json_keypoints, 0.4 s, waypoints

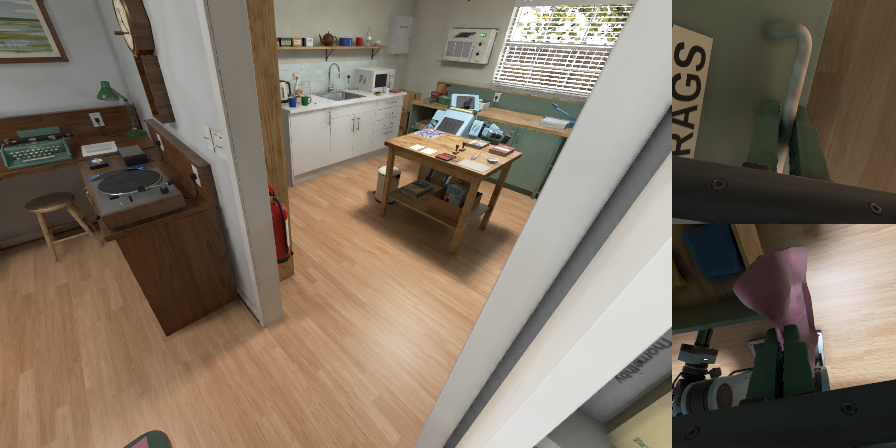R 453 -145 537, -10 12 -99, -2 -99 -12, 3. L 302 167 184, 67 -34 -66, -71 -1 -71, 10. Base. Camera -3143 -1540 1604, 56 61 -57, 75 -66 3
{"right": {"points": [466.0, -159.6, 655.6, 453.7, -133.4, 538.6, 453.3, -156.1, 535.8]}, "left": {"points": [222.5, 207.6, 263.8, 291.9, 166.9, 173.5, 313.0, 167.2, 194.6]}, "base": [0.0, 0.0, 0.000]}

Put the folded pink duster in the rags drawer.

{"right": {"points": [468.7, -121.6, 628.3, 446.5, -84.0, 516.1, 445.4, -103.5, 511.6]}, "left": {"points": [215.7, 205.6, 266.9, 288.1, 164.2, 180.0, 302.4, 164.5, 194.1]}}
